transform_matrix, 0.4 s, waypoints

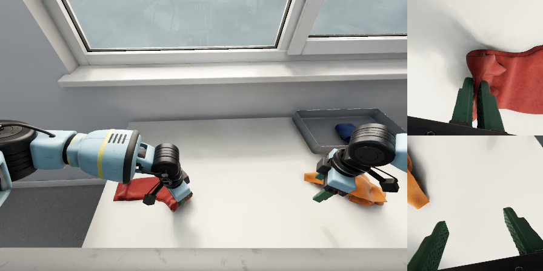R 372 -356 902, 0 0 -100, -87 49 0, 70. L 367 81 814, -11 -8 -99, 77 62 -14, 7. Base. Head 0 48. Camera 156 0 1380, 67 0 -74, 0 -100 0
right matrix: -0.488 -0.873 0.000 0.372 -0.873 0.488 -0.001 -0.356 0.001 0.000 -1.000 0.902; gripper: 0.070
left matrix: -0.622 0.775 -0.112 0.367 0.783 0.616 -0.085 0.081 0.003 -0.140 -0.990 0.814; gripper: 0.007
base: 0.000 0.000 0.000
head: 0.000 0.837

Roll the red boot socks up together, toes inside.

right matrix: -0.487 -0.873 0.000 0.372 -0.873 0.487 -0.001 -0.356 0.001 0.000 -1.000 0.902
left matrix: -0.620 0.728 -0.293 0.376 0.784 0.581 -0.216 0.087 0.013 -0.364 -0.931 0.820; gripper: 0.005
head: 0.000 0.836
